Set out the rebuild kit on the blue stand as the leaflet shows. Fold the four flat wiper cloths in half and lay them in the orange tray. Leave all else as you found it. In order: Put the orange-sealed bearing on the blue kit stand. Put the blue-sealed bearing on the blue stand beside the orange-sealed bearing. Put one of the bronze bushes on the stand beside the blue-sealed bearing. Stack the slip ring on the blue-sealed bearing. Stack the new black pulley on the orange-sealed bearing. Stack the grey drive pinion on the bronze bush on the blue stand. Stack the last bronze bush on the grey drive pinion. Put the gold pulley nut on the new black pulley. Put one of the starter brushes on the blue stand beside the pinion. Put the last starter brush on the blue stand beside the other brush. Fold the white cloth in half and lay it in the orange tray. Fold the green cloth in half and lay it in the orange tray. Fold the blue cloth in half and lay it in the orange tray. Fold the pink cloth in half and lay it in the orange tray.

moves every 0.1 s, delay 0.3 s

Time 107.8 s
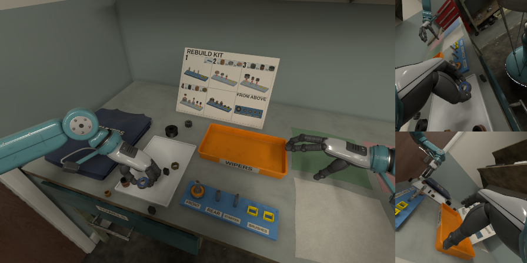C541 R574601335452582531431443545096t515488623i521606624m504606625e614534255 L463613328499600500400499503027t515475624i521433625m504433625e384568288 E520541

L532494499500486499500
L531496498501486499500
L531497497501486500500
L532498496500486500500
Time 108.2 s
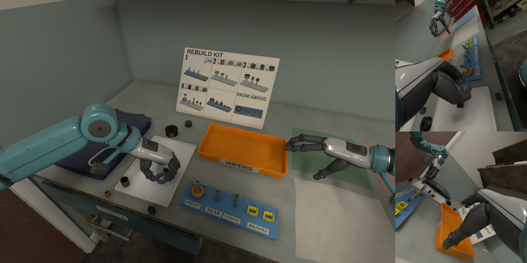C541 R574601335452582531431443545096t515488623i521606624m504606625e614534255 L477609329499600500402499482027t515475624i521433625m504433625e392576294 E520541

L532499495500487500500
L532500494500487500500
L532500494500486500500
L531501494500486500500
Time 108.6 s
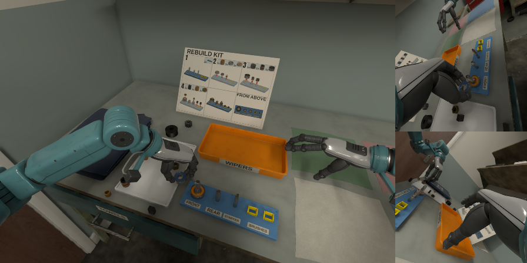C541 R574601335452582531431443545096t515488623i521606624m504606625e614534255 L491608328500600500407500463027t515475624i521433625m504433625e404583299 E520541

L529501495500486500500
L527501495501487500500
L523504496501490499500
L518509497500493500500
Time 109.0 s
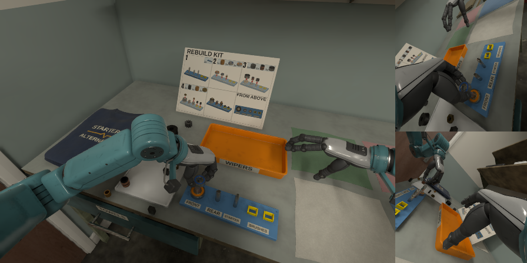C541 R574601335452582531431443545096t515488623i521606624m504606625e614534255 L504608325500600499417499445027t515475624i521433625m504433625e419590302 E520541

L512513497500497500500
L508515498
L504512499
L502508500
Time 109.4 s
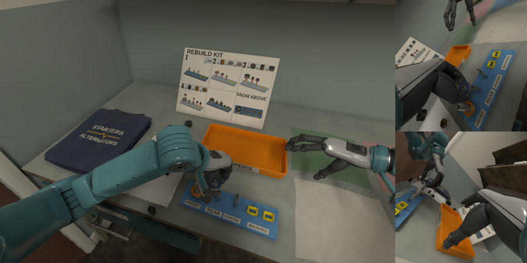C541 R574601335452582531431443545096t515488623i521606624m504606625e614534255 L514610323500600500426500433027t515475624i521433625m504433625e431594302 E520541

L501504500
hold
hold
hold
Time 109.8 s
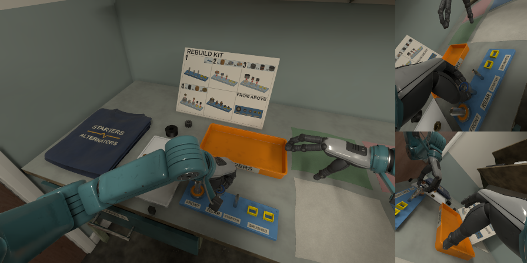C541 R574601335452582531431443545096t515488623i521606624m504606625e614534255 L516614323500600500427500432027t515475624i521433625m504433625e432596301 E520541

L499500500
L499501501
L499504501
L500506501
L500509500
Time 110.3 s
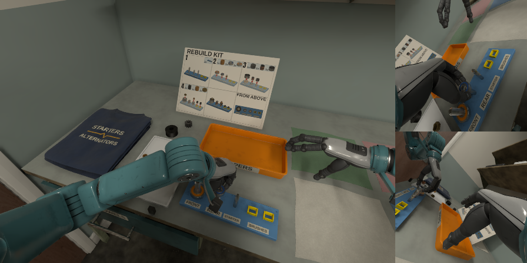C541 R574601335452582531431443545096t515488623i521606624m504606625e614534255 L516615323500600500426500432027t515475624i521433625m504433625e431596300 E520541

L500511500
L499512500
L500511500
L500511500
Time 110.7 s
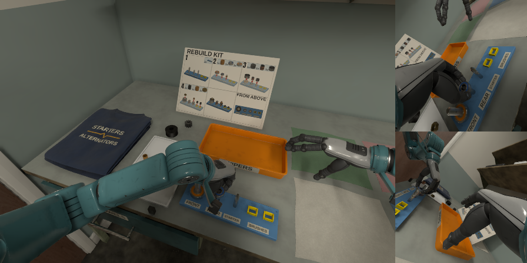C541 R574601335452582531431443545096t515488623i521606624m504606625e614534255 L516618323500600500426500432027t515475624i521433625m504433625e431597299 E520541

L500511499
L500510500
L500509500
L500508500
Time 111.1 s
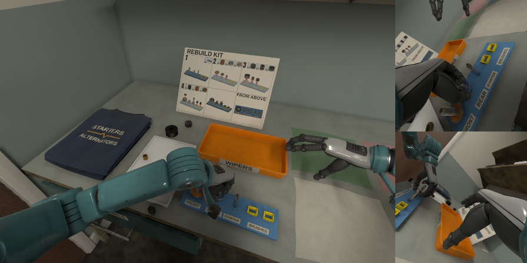C541 R574601335452582531431443545096t515488623i521606624m504606625e614534255 L516623323500600500426500432027t515475624i521433625m504433625e429598298 E520541

L500506500
L500503500
L500502500t502487497i499506499
hold
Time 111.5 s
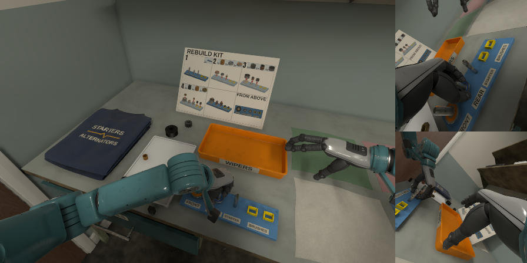C541 R574601335452582531431443545096t515488623i521606624m504606625e614534255 L516627323500600500426500432027t515475624i521433625m504433625e429599296 E520541

hold
hold
Lt500494498i500504499m500503499
Lt499500500i501500500m500501500
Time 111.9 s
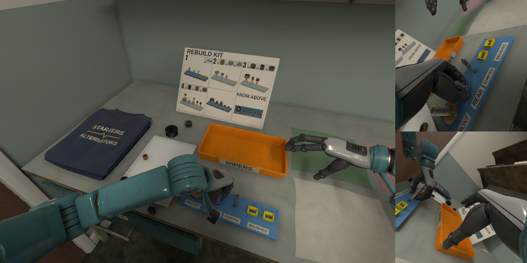C541 R574601335452582531431443545096t515488623i521606624m504606625e614534255 L516628323500600500426500432027t515475624i521433625m504433625e429599296 E520541

Lt500501500i500499500m500499500
Lt500501500i500498500m500498500
Lt500502500i499498500m500497500
Lt500503500i500497500m500497500
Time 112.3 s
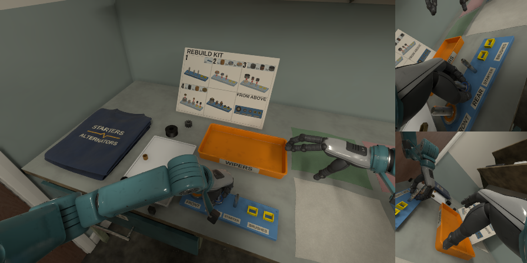C541 R574601335452582531431443545096t515488623i521606624m504606625e614534255 L516628323500600500426500432029t515477624i521432626m504432625e429599296 E520541

Lt500505500i500494500m500494500
Lt500504500
hold
hold
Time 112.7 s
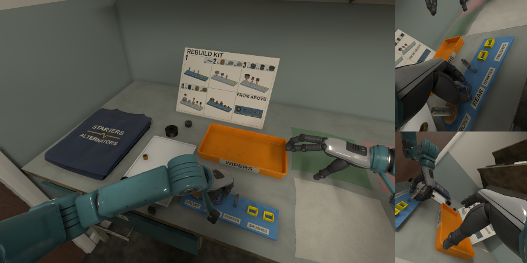C541 R574601335452582531431443545096t515488623i521606624m504606625e614534255 L516628323500600500426500432035t515479624i521429626m504429625e429599296 E520541

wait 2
L500496500
L500491500
L500482500
L500473499
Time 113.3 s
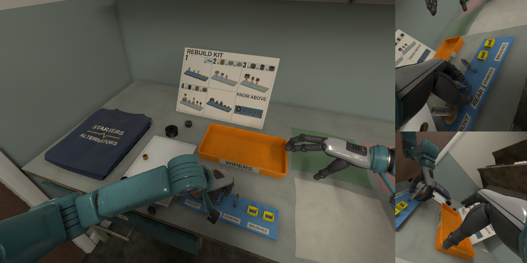C541 R574601335452582531431443545096t515488623i521606624m504606625e614534255 L516628323500600500426500432042t515482624i521424626m504424625e429599296 E520541

L498463500
L493458501500501500500
L483468502500505500500
L471483502500510500500
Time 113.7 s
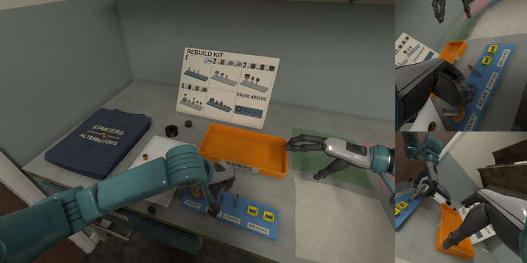C541 R574601335452582531431443545096t515488623i521606624m504606625e614534255 L516618323500600500426500432043t515482624i521424626m504424625e430598298 E520541

L461495503500514500500
L454500504500516501500
L452502505499516501500
L451502505499516500500
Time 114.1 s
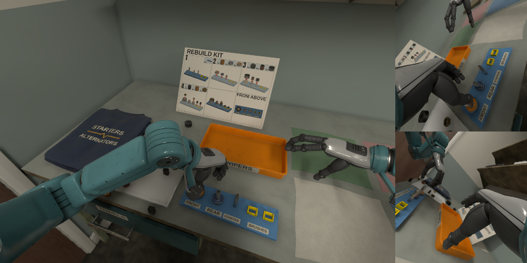C541 R574601335452582531431443545096t515488623i521606624m504606625e614534255 L507607324500600500420501440043t515482624i521424626m504424625e425592302 E520541

L451503504499516500500
L451503504500516500500
L451503504500516500500
L451502504499516500500
